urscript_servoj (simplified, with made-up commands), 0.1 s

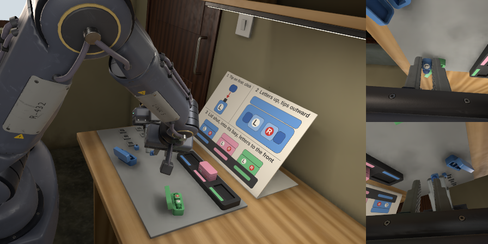R joints 18 24 19 115 20 34 -84, 440 -106 127, 17 62 -77, -92 39 11, 19. L joints 13 52 42 97 -19 45 -66, 444 -38 93, -16 -59 -79, 98 -18 -6, 15. Torso joints 440. Base. Camera 131 -673 531, 49 76 -43, 87 -48 13
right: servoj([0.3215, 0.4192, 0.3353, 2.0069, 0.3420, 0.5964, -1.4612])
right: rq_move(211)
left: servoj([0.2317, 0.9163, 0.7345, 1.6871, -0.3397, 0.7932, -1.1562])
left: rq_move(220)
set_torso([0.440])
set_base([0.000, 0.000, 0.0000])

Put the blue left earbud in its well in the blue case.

right: servoj([0.0310, 0.3878, 0.0750, 1.9641, 0.1359, 0.6617, -0.8889])
left: servoj([0.0201, 0.7693, 0.5271, 1.7672, -0.4296, 0.8108, -0.7728])
left: rq_move(233)
set_base([0.000, 0.000, -0.0003])
